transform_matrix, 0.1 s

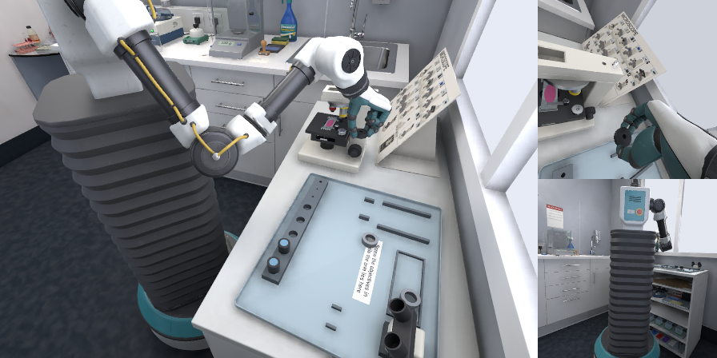R 499 -336 1013, 0 -1 -100, 100 -7 0, 24, tips 15 26 124, 24 66 125, 6 64 125, -10 41 57, -22 41 51. Base. Camera 39 -802 1382, 30 70 -65, 91 -41 -3
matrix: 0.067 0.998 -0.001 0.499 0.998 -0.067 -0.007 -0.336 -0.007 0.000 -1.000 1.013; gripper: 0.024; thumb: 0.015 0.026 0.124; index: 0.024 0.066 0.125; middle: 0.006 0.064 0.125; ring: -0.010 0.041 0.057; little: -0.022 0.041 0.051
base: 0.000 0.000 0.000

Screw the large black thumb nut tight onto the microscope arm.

matrix: -0.202 0.979 0.001 0.524 0.979 0.202 -0.005 -0.312 -0.005 -0.001 -1.000 1.063; gripper: 0.009; thumb: 0.017 0.045 0.119; index: 0.023 0.057 0.123; middle: 0.006 0.055 0.122; ring: -0.011 0.043 0.056; little: -0.021 0.041 0.051
